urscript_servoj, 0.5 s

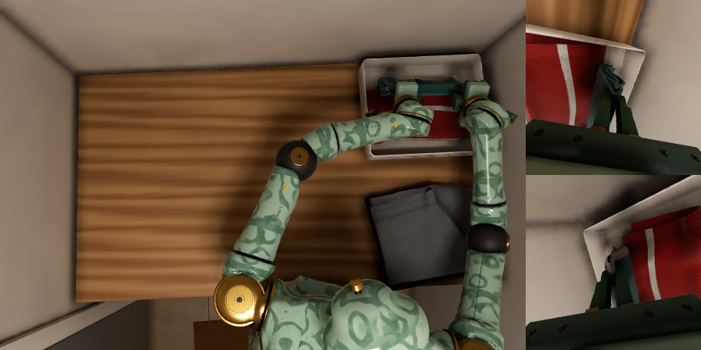R joints 72 12 -35 64 51 -90 -52, 777 -171 932, 63 4 -78, -75 -24 -62, 9. L joints 99 0 -93 58 77 -86 19, 725 -1 932, 61 9 -78, 74 27 61, 10. Torso joints 262. Base. Camera 251 234 2025, 13 4 -99, 29 -96 0
servoj([1.2595, 0.2025, -0.6098, 1.1250, 0.8830, -1.5784, -0.9152]) # right
rq_move(234) # right
servoj([1.7211, -0.0047, -1.6242, 1.0193, 1.3404, -1.5041, 0.3292]) # left
rq_move(231) # left
set_torso([0.262])
set_base([0.000, 0.000, 0.0000])

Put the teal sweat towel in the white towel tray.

servoj([1.2642, 0.1964, -0.6047, 1.1278, 0.9085, -1.6360, -0.9004]) # right
rq_move(243) # right
servoj([1.7157, -0.0053, -1.6155, 1.0313, 1.3637, -1.5193, 0.3307]) # left
rq_move(241) # left
set_base([0.000, 0.000, 0.0001])
